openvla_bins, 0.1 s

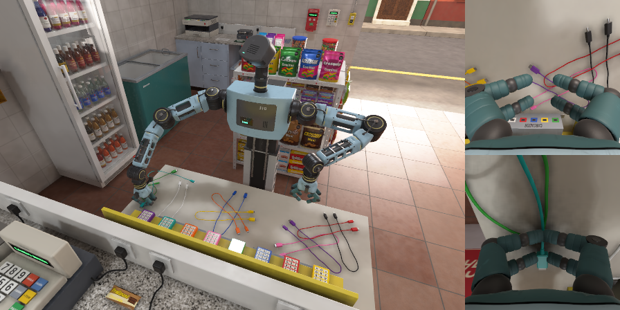R -465 263 1333, 0 79 61, 94 21 -28, 0, tips 19 -4 108, 19 6 108, -19 13 106, -19 -13 106. L 332 210 1156, 0 80 61, 94 21 -28, 25, tips 19 21 109, 19 -20 109, -19 -20 109, -19 20 109. Base. Camera 1013, 0 -80 -61

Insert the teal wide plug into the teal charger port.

128 128 128 128 128 128 0 128 128 128 128 128 128 128 128 128 128 128 128 128 128 128 128 128 128 57 128 128 128 128 128 128 128 128 128 128 128 128 128 128 128
